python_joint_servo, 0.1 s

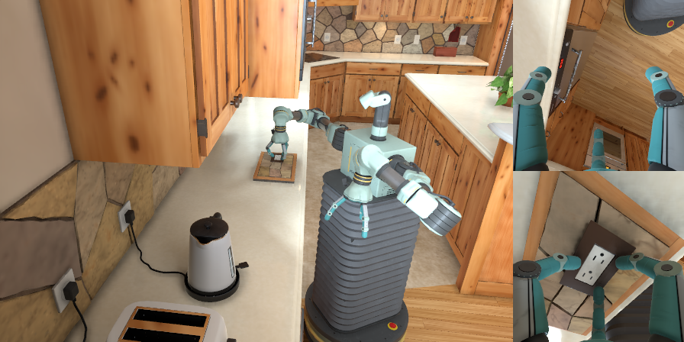R joints 101 104 -86 125 -131 130 5, 242 -506 38, 0 0 -100, -87 50 0, 56, tips 0 -36 137, 31 18 137, -31 18 137. L joints 103 66 -67 130 -131 144 -145, 362 319 148, 17 5 -98, -89 -42 -18, 142, tips 0 82 147, 71 -41 147, -71 -41 147. Torso joints 305. Base. Camera 1100 1232 891, -34 -83 -44, -92 38 1
right.servo_j([1.758, 1.820, -1.493, 2.189, -2.280, 2.276, 0.079])
right.gripper.move(0.056)
right.move_thumb(0.000, -0.036, 0.137)
right.move_index(0.031, 0.018, 0.137)
right.move_middle(-0.031, 0.018, 0.137)
left.servo_j([1.791, 1.144, -1.178, 2.266, -2.284, 2.511, -2.530])
left.gripper.move(0.142)
left.move_thumb(0.000, 0.082, 0.147)
left.move_index(0.071, -0.041, 0.147)
left.move_middle(-0.071, -0.041, 0.147)
torso.move(0.305)
base.move(0.000, 0.000, 0.000)

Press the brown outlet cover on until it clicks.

right.servo_j([1.759, 1.823, -1.503, 2.190, -2.279, 2.263, 0.084])
right.move_index(0.031, 0.017, 0.138)
right.move_middle(-0.031, 0.017, 0.137)
left.servo_j([1.791, 1.143, -1.178, 2.265, -2.285, 2.511, -2.530])
